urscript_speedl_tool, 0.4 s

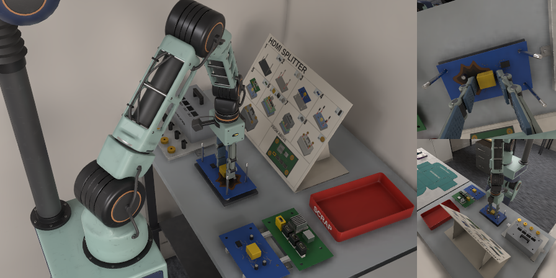R 47 1066 1152, 0 100 1, -45 -1 89, 43. Base. Camera 1970, 0 64 77, 100 0 0

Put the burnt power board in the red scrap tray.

speedl(in_tool([0.000, 0.000, 0.002, 0.00, 0.00, 0.00]), a=5)
rq_move(209)
set_base([0.000, 0.000, 0.000])
